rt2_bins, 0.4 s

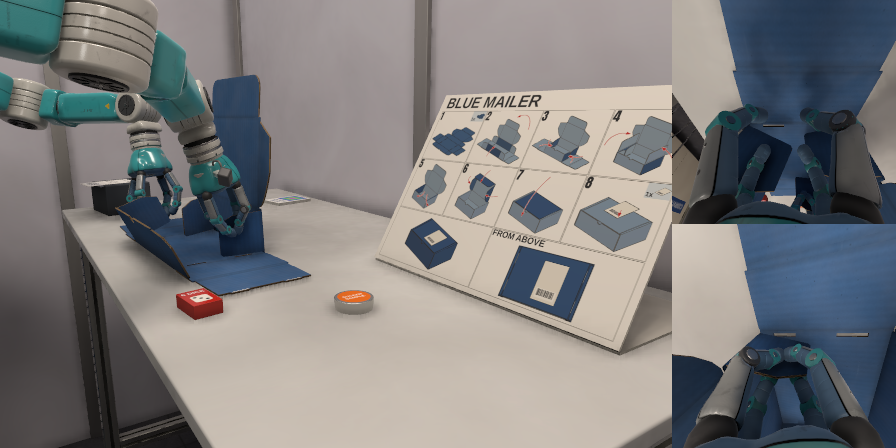R 551 -87 50, 30 -1 -96, -62 76 -20, 1, tips 0 -7 121, 7 0 122, 0 7 124, -7 0 121. L 482 158 50, 3 -25 -97, 66 73 -17, 50, tips 0 32 123, 32 0 123, 0 -31 123, -32 0 123. Base. Camera 247 -930 244, 50 84 -21, 85 -52 -2

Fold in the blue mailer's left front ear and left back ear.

0 128 128 128 128 128 128 255 128 128 128 128 128 128 128 128 128 128 128 128 115 97 125 136 129 128 151 128 128 128 128 128 128 128 128 128 128 128 128 128 128 128
